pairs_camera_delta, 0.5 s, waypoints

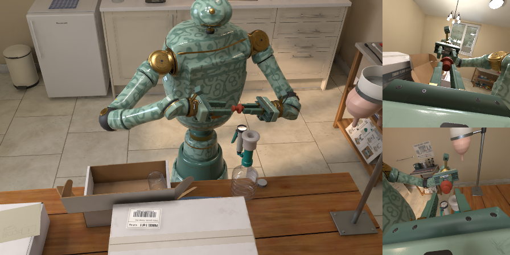R 124 -71 1368, 92 0 38, 31 59 -74, 41. L 200 -70 1400, -92 1 -39, -32 -60 74, 19. Base. Camera 1285, 1 -78 -63

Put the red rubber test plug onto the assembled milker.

R: position x=+38 y=+0 z=+14 rotation rx=+0.0 ry=+0.2 rz=+0.0 | L: position x=+1 y=+0 z=+0 grip=-1 | base forward=+0 left=+0 turn_left=+0.0
